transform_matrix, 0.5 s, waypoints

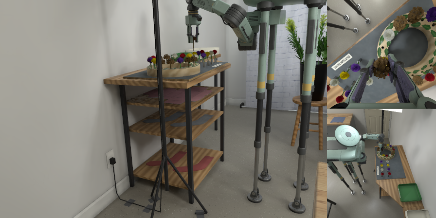R 518 180 1056, 1 -1 -100, 56 83 0, 33. Base. Camera -249 1802 1130, 51 -81 -28, -85 -52 -6
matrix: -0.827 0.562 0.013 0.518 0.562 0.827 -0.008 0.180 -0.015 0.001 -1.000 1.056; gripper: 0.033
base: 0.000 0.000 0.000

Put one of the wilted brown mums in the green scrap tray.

matrix: -0.898 0.413 0.148 0.607 0.408 0.911 -0.069 0.007 -0.163 -0.001 -0.987 1.050; gripper: 0.032
